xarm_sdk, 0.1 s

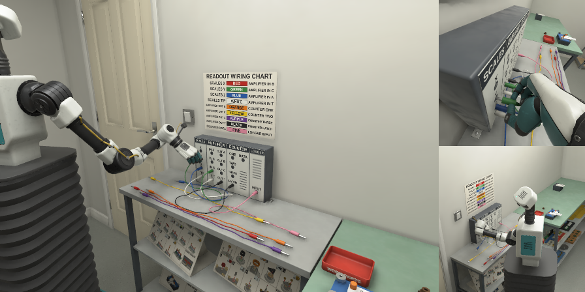R 488 -539 131, 40 -21 -89, -45 -89 0, 2, tips 17 34 106, 19 57 108, 6 45 64, -10 43 56, -22 42 51. Base. Camera -755 -966 595, 93 23 -28, 23 -97 -2
arm.set_servo_cartesian([488.0, -538.8, 131.0, 179.9, -27.0, -26.9])
arm.set_gripper_position(15)
arm.move_thumb(17.1, 34.5, 105.8)
arm.move_index(18.8, 57.3, 107.5)
arm.move_middle(6.5, 44.9, 63.5)
arm.move_ring(-9.9, 43.2, 56.3)
arm.move_little(-21.6, 41.7, 51.4)
base.move(0.0, 0.0, 0.0)

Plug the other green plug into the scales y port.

arm.set_servo_cartesian([496.1, -540.5, 131.5, 179.9, -27.0, -26.8])
arm.set_gripper_position(0)
arm.move_thumb(20.1, 52.5, 95.8)
arm.move_index(21.7, 40.3, 97.5)
arm.move_middle(6.5, 44.7, 63.4)
arm.move_ring(-9.9, 43.5, 55.7)
arm.move_little(-21.2, 40.8, 51.6)
base.move(0.2, -0.1, 0.0)
